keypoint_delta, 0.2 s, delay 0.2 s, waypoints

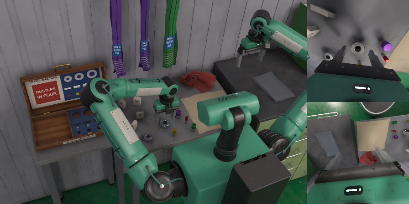R 460 963 1255, 0 100 0, -91 0 -40, 110. L 92 1235 1140, -1 100 -1, 94 1 34, 72. Base. Camera 1282, 2 70 71, 100 -3 0

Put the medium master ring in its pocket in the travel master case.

R500499499499501500498500502 L499524500502499500502501500 B500500500
